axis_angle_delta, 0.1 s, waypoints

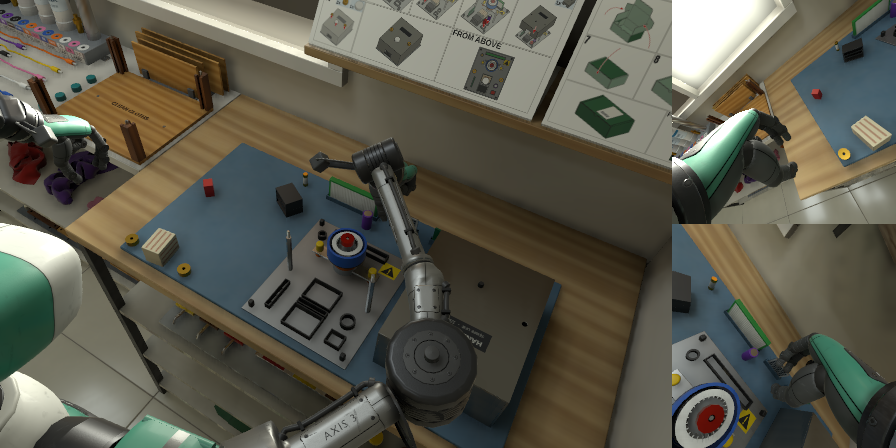R 681 -269 123, 0 -16 -99, 99 10 -2, 25, tips 15 25 125, 24 67 126, 6 65 126, -10 41 65, -21 39 60. L 518 268 170, -1 0 -100, -99 16 0, 34, tips 15 -22 124, 24 -71 125, 6 -72 126, -10 -40 66, -22 -39 59. Base. Camera 20 -381 811, 63 20 -75, 34 -94 4

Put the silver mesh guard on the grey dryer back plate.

right position: 1.7 -1.0 -1.0; rotation: -0.30 -0.18 -0.94 3.2; gripper: 2.1; thumb: 0.0 0.2 -0.1; index: 0.0 -0.3 -0.1; middle: 0.0 -0.3 -0.1; ring: 0.0 0.0 0.0; little: -0.1 0.0 0.0
left position: 0.0 0.0 0.0; rotation: 0.06 0.27 0.96 0.9; thumb: 0.0 0.0 0.0; index: 0.0 0.0 0.0; middle: 0.0 0.0 0.0; ring: 0.0 0.0 -0.1; little: 0.0 0.0 0.0
base: 0.0 0.0 0.1
